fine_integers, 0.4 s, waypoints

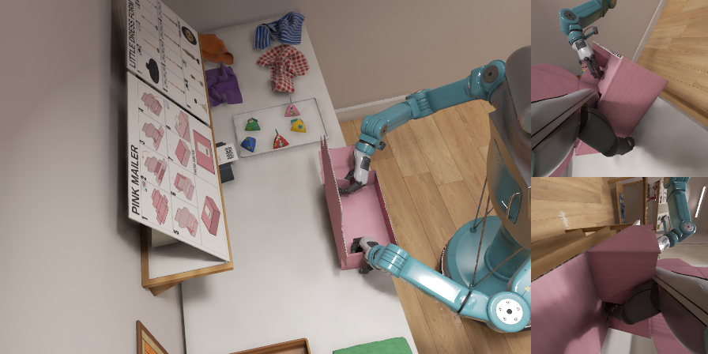R 622 -117 804, 68 2 -73, 2 100 5, 0, tips 16 38 124, 21 51 125, 3 51 125. L 629 150 802, 37 2 -93, 1 100 3, 43, tips 15 -23 124, 21 -82 125, 4 -81 125. Base. Camera 821 822 2213, 3 -59 -80, -98 12 -12
62239,-11671,80360,440,23903,475,0,1588,3783,12442,2113,5136,12544,348,5053,12471,62881,15014,80163,160,27641,385,4316,1549,-2328,12403,2102,-8229,12505,366,-8060,12502,0,0,0

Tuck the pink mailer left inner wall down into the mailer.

62290,-11674,80042,435,23888,472,0,1689,4885,12042,2027,4295,12213,389,4721,12306,62971,15135,80260,383,27648,-974,3979,1503,-2651,12401,2100,-8174,12508,364,-8044,12501,3,5,3
